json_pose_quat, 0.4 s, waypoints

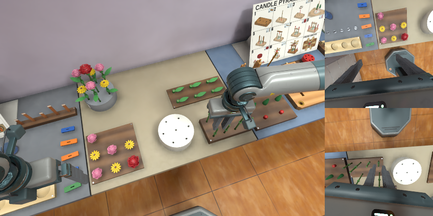R 512 -180 138, 0 0 -100, 20 98 0, 22. L 442 354 245, 0 0 -100, 0 -100 0, 128. Base. Camera 298 90 793, 47 -12 -88, -29 -96 -2
{"right": {"position": [0.512, -0.180, 0.138], "rotation": [0.001, -0.102, -0.995, 0.001], "gripper": 0.022}, "left": {"position": [0.442, 0.354, 0.245], "rotation": [0.001, 1.000, 0.000, -0.001], "gripper": 0.128}, "base": [0.000, 0.000, 0.000]}

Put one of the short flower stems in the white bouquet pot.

{"right": {"position": [0.509, -0.181, 0.089], "rotation": [-0.003, -0.102, -0.995, 0.003]}, "base": [0.000, 0.000, 0.001]}
